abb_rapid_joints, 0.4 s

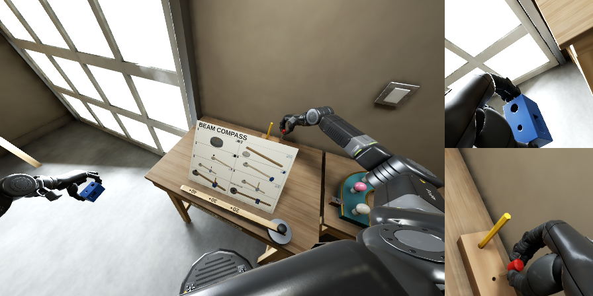R joints 44 60 -42 69 69 -45 1, 570 -501 133, 11 3 -99, 99 -2 11, 10, tips 15 35 123, 24 60 124, 6 60 125, -10 43 56, -22 42 51. L joints 40 65 -50 76 92 -45 -33, 501 440 76, 1 1 -100, -87 49 0, 60, tips 15 -7 124, 24 -81 125, 6 -82 125, -10 -43 56, -22 -42 51. Torso joints 385. Base. Head -15 47. Camera 69 -20 656, 66 -18 -73, -26 -97 0
T_ROB_R: MoveAbsJ [43.9,60.4,-41.6,69.5,69.0,-44.9,1.4], vmax, fine, tool0;
T_ROB_R: g_MoveTo 10.4;
T_ROB_R: Set_thumb [15.4,34.8,123.4];
T_ROB_R: Set_index [23.5,60.1,124.3];
T_ROB_R: Set_middle [6.1,60.3,124.5];
T_ROB_R: Set_ring [-10.5,42.8,55.9];
T_ROB_R: Set_little [-21.9,41.5,51.0];
T_ROB_L: MoveAbsJ [40.2,64.8,-50.4,75.9,92.2,-45.3,-33.0], vmax, fine, tool0;
T_ROB_L: g_MoveTo 60.0;
T_ROB_L: Set_thumb [14.7,-6.6,124.4];
T_ROB_L: Set_index [23.6,-81.1,125.4];
T_ROB_L: Set_middle [6.0,-82.0,124.6];
T_ROB_L: Set_ring [-10.1,-43.1,55.7];
T_ROB_L: Set_little [-22.0,-42.0,51.0];
Set_torso [384.7];
Set_base [0.0,0.0,0.0];
Set_head [-15.0,47.1];

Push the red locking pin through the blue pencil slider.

T_ROB_R: MoveAbsJ [47.3,61.3,-43.0,76.6,65.2,-58.3,14.6], vmax, fine, tool0;
T_ROB_R: g_MoveTo 0.0;
T_ROB_R: Set_thumb [16.4,50.9,118.5];
T_ROB_R: Set_index [22.5,52.1,122.3];
T_ROB_R: Set_middle [6.1,51.3,121.5];
T_ROB_R: Set_ring [-10.7,43.1,55.6];
T_ROB_R: Set_little [-21.5,41.5,51.0];
T_ROB_L: MoveAbsJ [41.3,61.3,-53.9,89.5,76.6,-45.0,-13.1], vmax, fine, tool0;
T_ROB_L: g_MoveTo 45.5;
T_ROB_L: Set_thumb [16.9,-38.6,119.5];
T_ROB_L: Set_index [21.8,-60.4,121.4];
T_ROB_L: Set_middle [5.9,-69.2,121.7];
T_ROB_L: Set_ring [-10.2,-43.4,55.4];
T_ROB_L: Set_little [-21.3,-41.3,50.9];
Set_head [-14.9,47.1];
